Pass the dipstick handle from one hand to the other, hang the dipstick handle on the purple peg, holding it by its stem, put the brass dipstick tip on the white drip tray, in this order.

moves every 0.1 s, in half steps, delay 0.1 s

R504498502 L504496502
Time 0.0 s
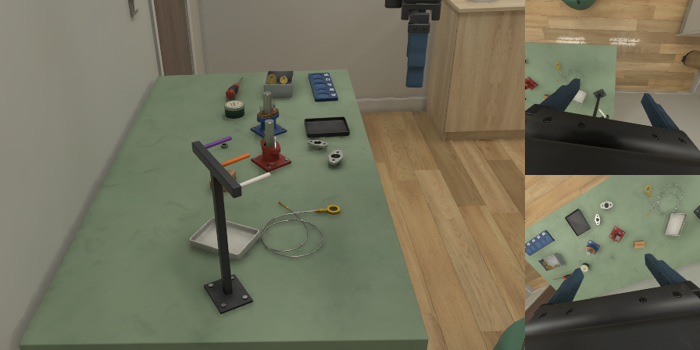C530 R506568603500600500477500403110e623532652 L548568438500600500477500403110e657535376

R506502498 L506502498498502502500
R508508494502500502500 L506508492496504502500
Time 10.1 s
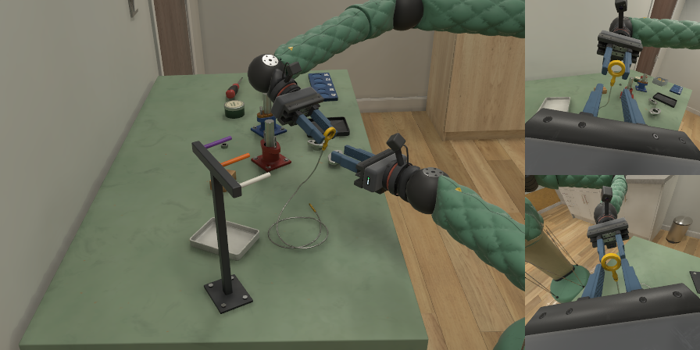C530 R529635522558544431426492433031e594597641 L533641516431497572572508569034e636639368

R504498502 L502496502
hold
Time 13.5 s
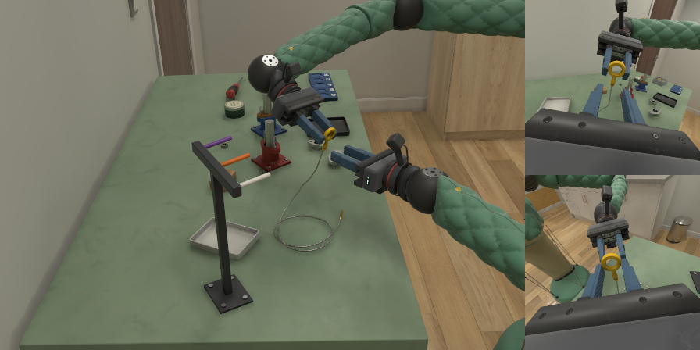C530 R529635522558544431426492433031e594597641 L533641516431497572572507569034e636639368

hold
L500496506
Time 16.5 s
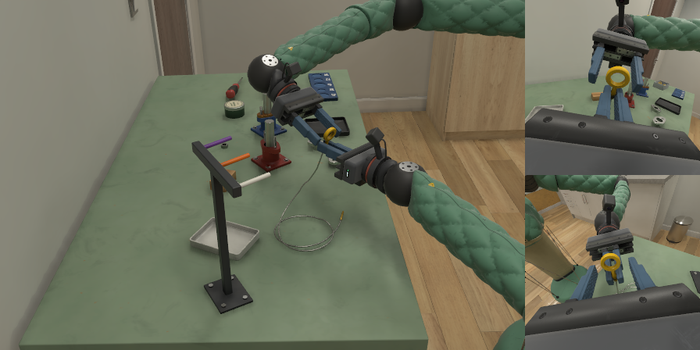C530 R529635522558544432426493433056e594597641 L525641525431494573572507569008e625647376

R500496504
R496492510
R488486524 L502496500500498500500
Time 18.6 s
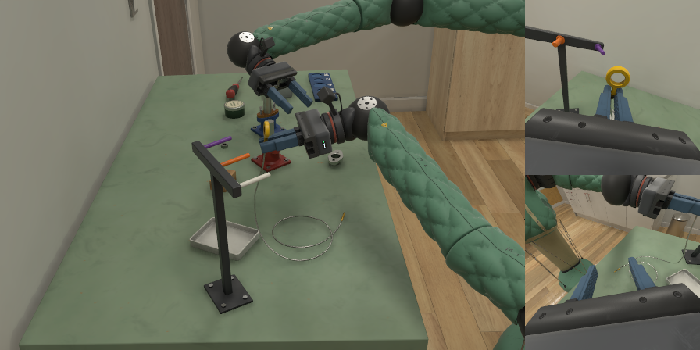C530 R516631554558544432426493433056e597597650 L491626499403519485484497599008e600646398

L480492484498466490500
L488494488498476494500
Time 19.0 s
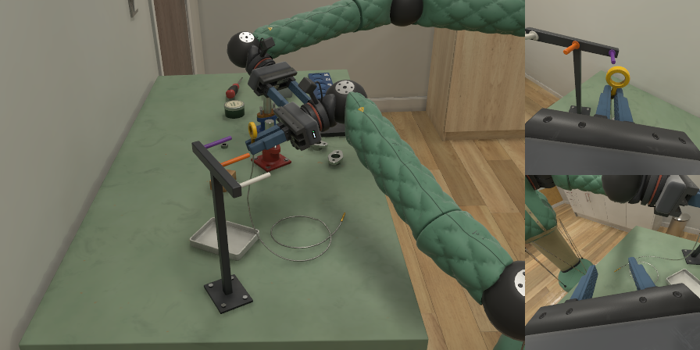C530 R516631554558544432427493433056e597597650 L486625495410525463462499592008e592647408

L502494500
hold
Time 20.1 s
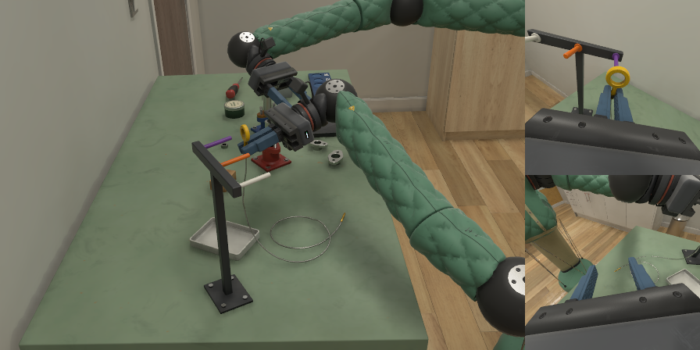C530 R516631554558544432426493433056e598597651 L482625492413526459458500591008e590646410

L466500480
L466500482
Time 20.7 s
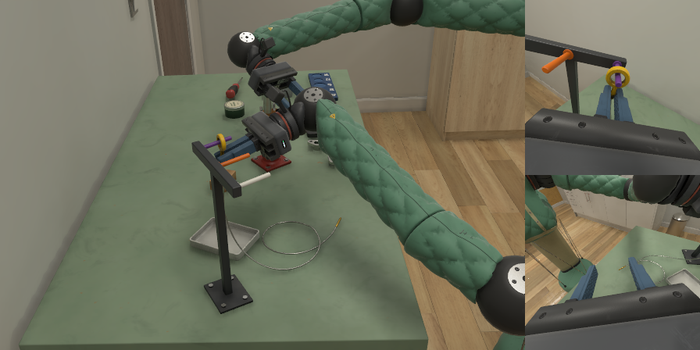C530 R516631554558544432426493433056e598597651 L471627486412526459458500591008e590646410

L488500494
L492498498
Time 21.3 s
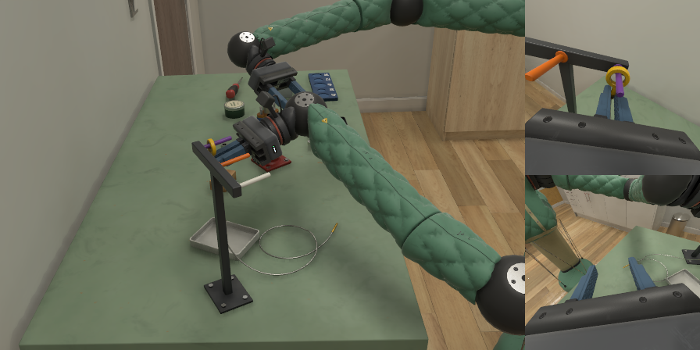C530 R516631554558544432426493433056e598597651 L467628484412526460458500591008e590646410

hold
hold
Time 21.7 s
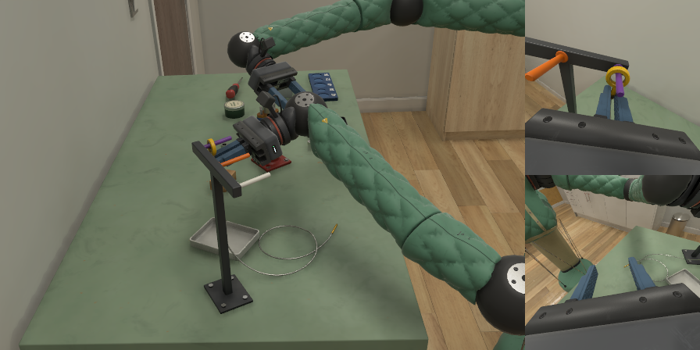C530 R516631554558544432426493433056e598597651 L467628484412526460458500591008e590646410

hold
hold
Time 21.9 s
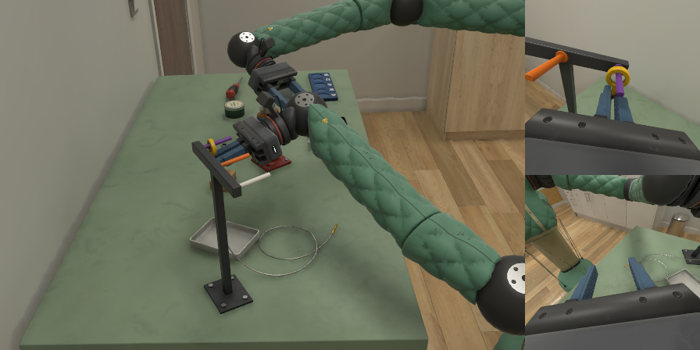C530 R516631554558544432426493433056e598597651 L467628484412526459458500591008e590646410

L502494502500500500522
hold
hold
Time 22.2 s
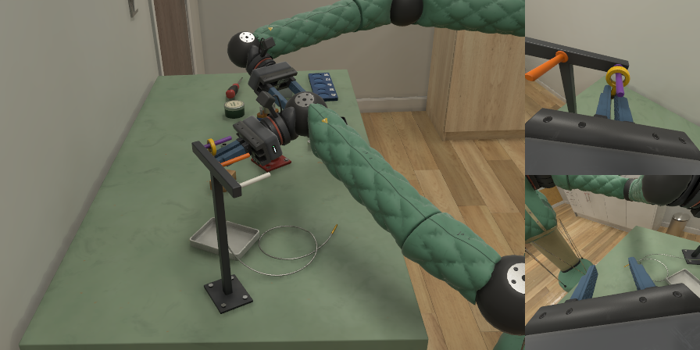C530 R516631554558544432426493433056e598597651 L467628484412526460458500591008e590646410

L504496502
hold
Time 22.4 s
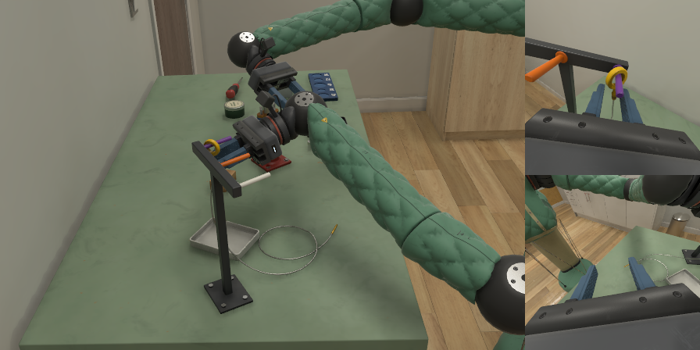C530 R516631554558544432426493433056e598597651 L467628484412526460458500591030e590646410

L510496504
L520496510
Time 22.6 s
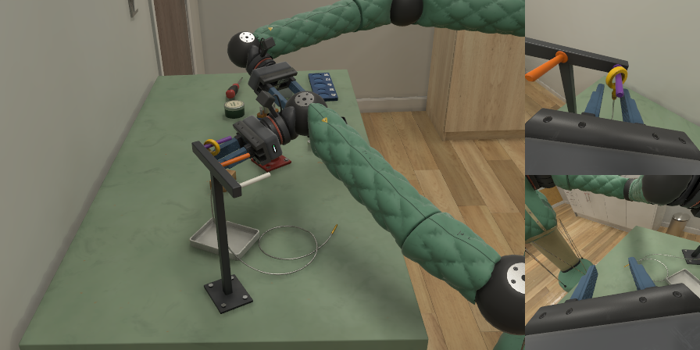C530 R516631554558544432426493433056e598597651 L467628484412526460458500591030e590646410

L534496516500500498500
L544498522502500496500
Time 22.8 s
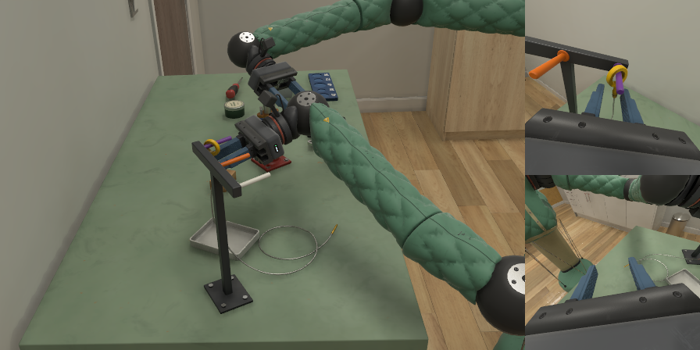C530 R516631554558544432426493433056e598597651 L469628485412526460458500591030e590646410

L548500524506498490500
L544502522510498482500
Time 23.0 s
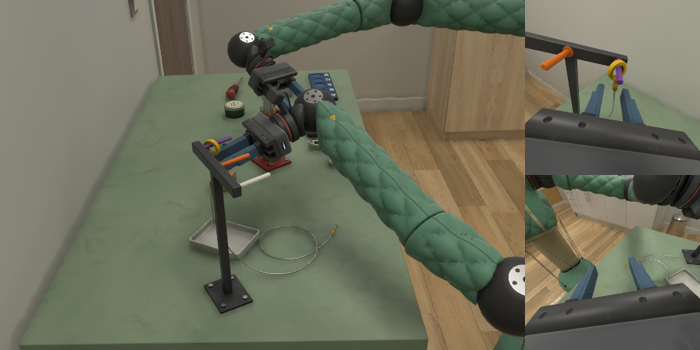C530 R516631554558544432426493433056e598597651 L473628487413528460458500591030e591646409

L536504516514498474500
L532506512518496468500
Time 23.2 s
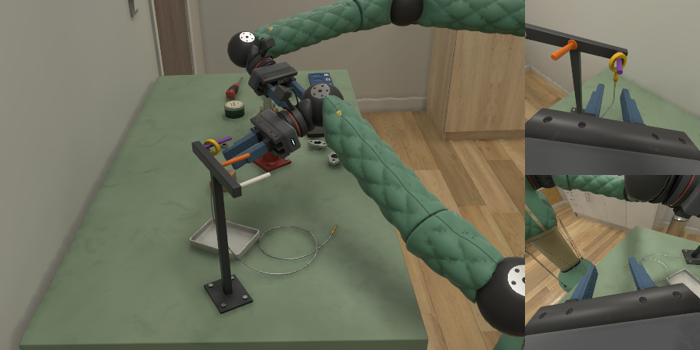C530 R516631554558544432426493433056e598597651 L477629489415534460457499590030e590647410

L530508510520494464500
L532508510520494464500
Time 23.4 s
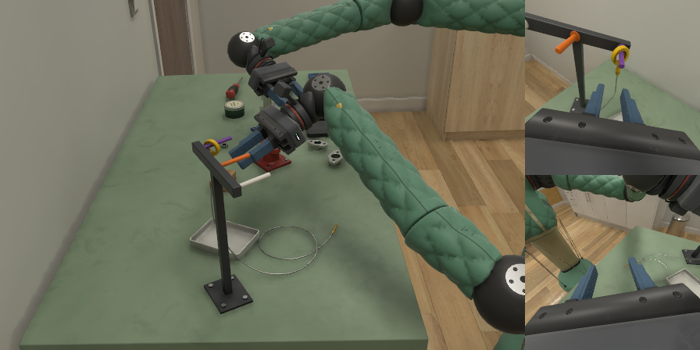C530 R516631554558544432426493433056e598597651 L481630490420545462456498590030e589647412

L534510510518494464500
L536510510518494464500
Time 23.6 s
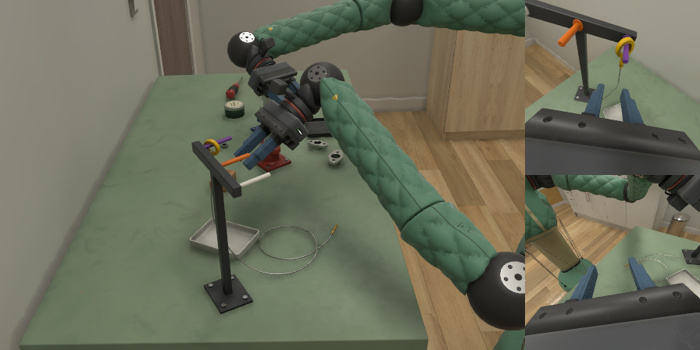C530 R516631554558544432426493433056e598597651 L483631491427558464454498589030e588647414

L540510508518492464500
L544512508518492464500e486492518
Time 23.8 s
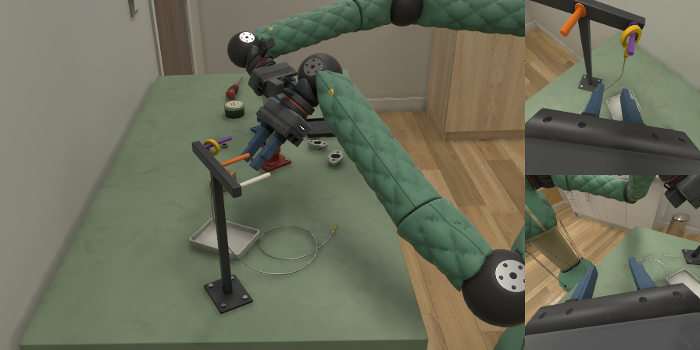C530 R516631554558544432426493433056e598597651 L487632492436569466452498588030e586647416

L546514510518490464500e488472504
L550514510516488464500e490458494
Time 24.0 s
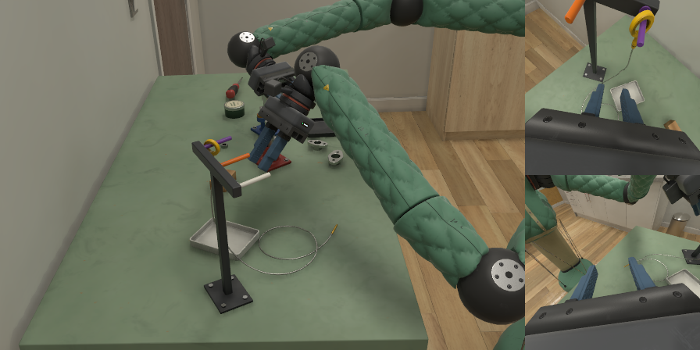C530 R516631554558544432426493433056e598597651 L491634493446578470449499586030e586647417

L554518512516488464500e492448486
L558520512516486464500e496440478
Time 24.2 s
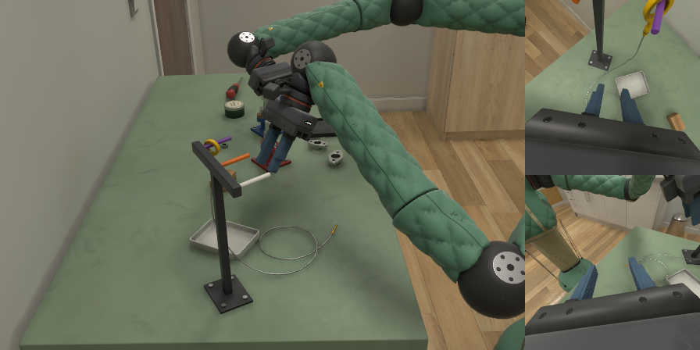C530 R516631554558544432426493433056e598597651 L496636493458586472446500584030e585642416

L562524512516484466500e500448478
L566530514516482468500e502462484
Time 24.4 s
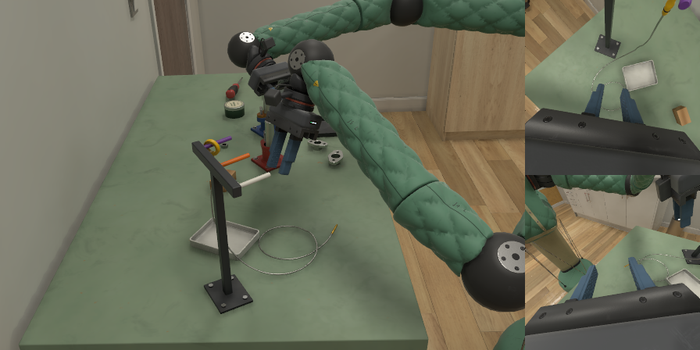C530 R516631554558544432426493433056e598597651 L501639495470592476442503582030e585636413

L570538520516478470500e504476486
L574546526516476470500e506478484
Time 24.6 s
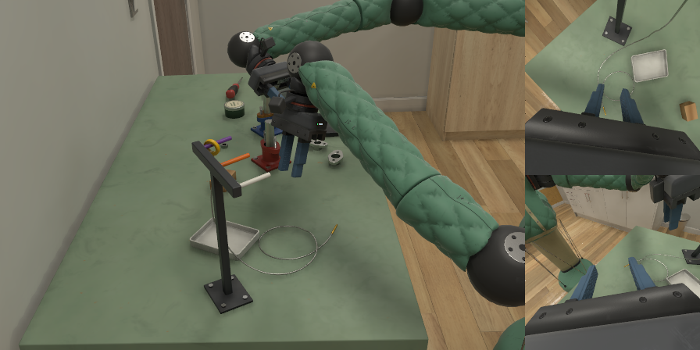C530 R516631554558544432426493433056e598597651 L508642496482596479438505578030e586631410

L574558532516474476500e508476482
L572566538516470482500e508472482
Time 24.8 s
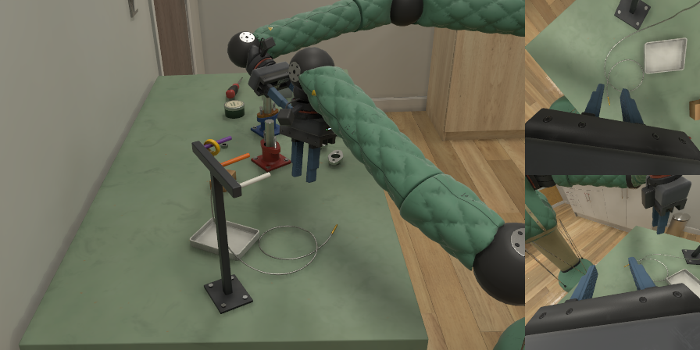C530 R516631554558544432426493433056e598597651 L515647498494598483432508573030e587629408

L566578548514466490500e508472482
L554582554512466498500e502502498
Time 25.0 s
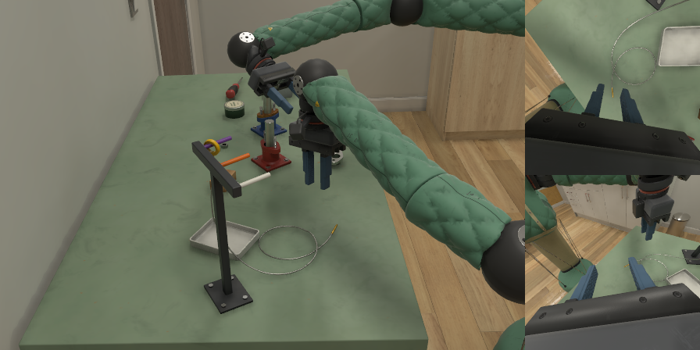C530 R516631554558544432426493433056e598597651 L522654502502599488426509566030e588625405

L540580554510470504500e500530506
L528572548510476508500e498544514
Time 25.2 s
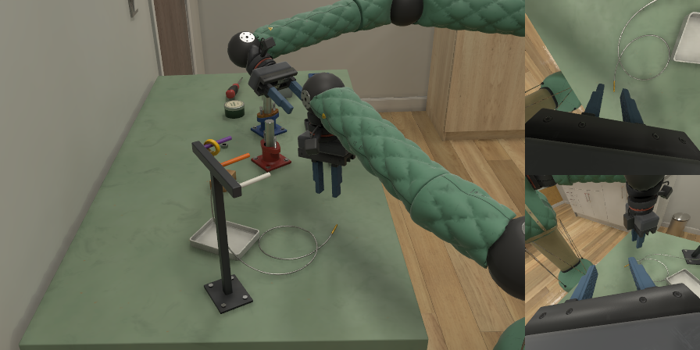C530 R516631554558544432426492433056e598597651 L528662507504600492418508557030e589624403

L516550536506482508500e496534514
L510528524504488508500
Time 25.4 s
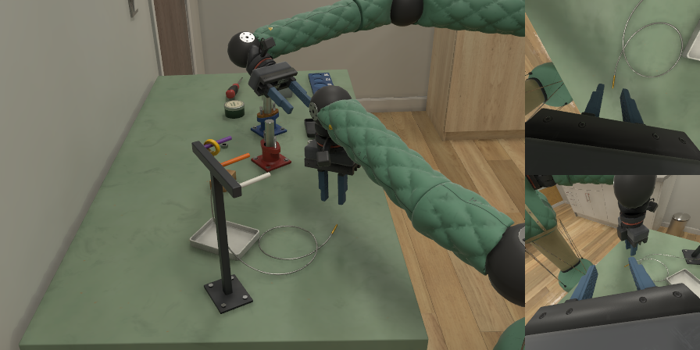C530 R516631554558544432426493433056e597597651 L531670512502600496413504550030e589628404

L506510512
L504502504
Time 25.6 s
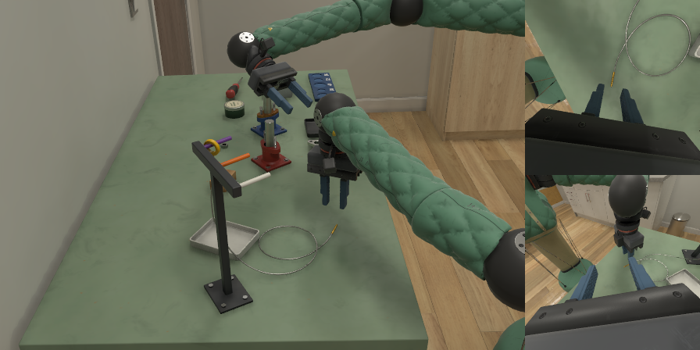C530 R516631554558544432427493433056e597597650 L532674515500600497411501545030e589629404

hold
hold
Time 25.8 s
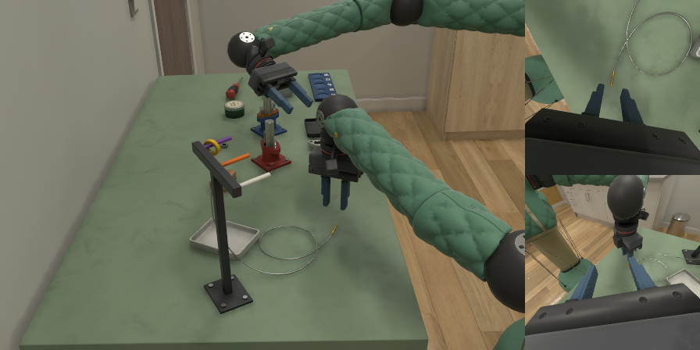C530 R516631554558544432426493433056e598597651 L532675515499600498411500545030e589630404

L502504502502500500500
L502514502504498498500
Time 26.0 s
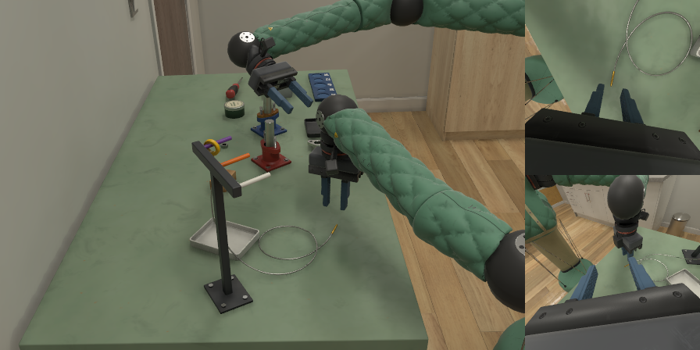C530 R516631554558544432426493433056e598597651 L532675515499600498411500545030e589630404

L502530504506498496500
L502542504506496496500
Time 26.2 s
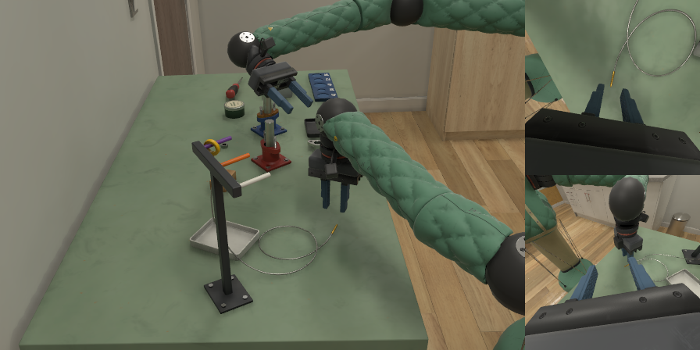C530 R516631554558544432426493433056e598597651 L532677515500600500410500544030e590631404

L502550504508496498500
L502550504508496498500
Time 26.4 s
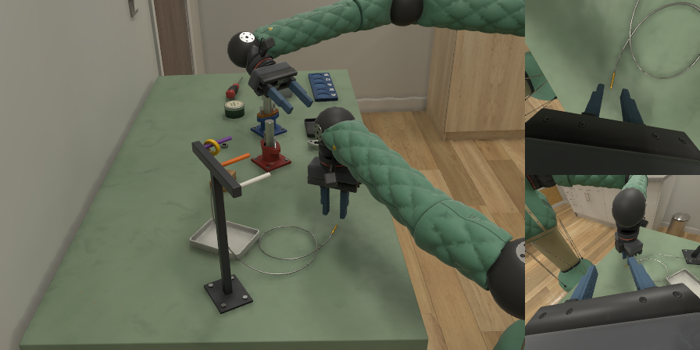C530 R516631554558544432426493433056e598597651 L532682516501600502410501543030e591633404

L504542502
L504528502
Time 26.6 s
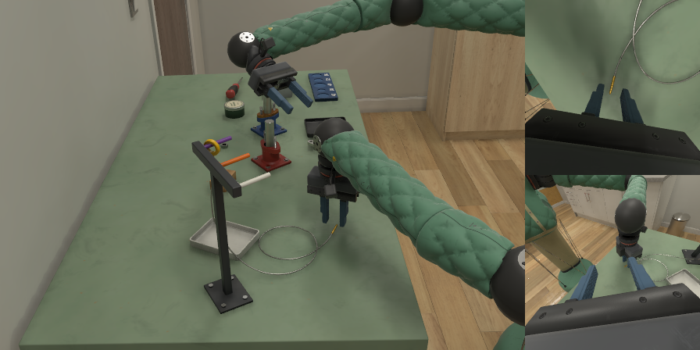C530 R516631554558544432426493433056e598597651 L532688516502600505409500542030e592636403

L504514502500500500500
L502506502
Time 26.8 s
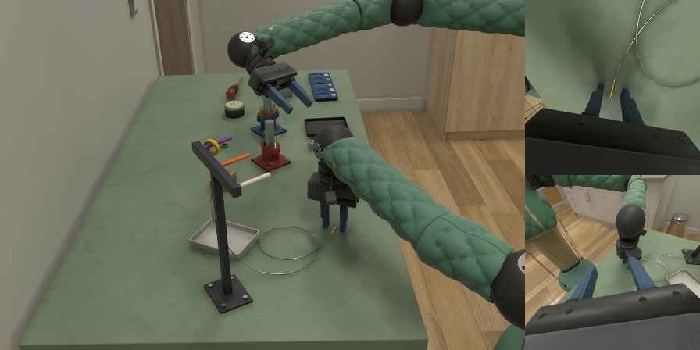C530 R516631554558544432426493433056e598597651 L532690516502600505409500542030e592637403

hold
hold
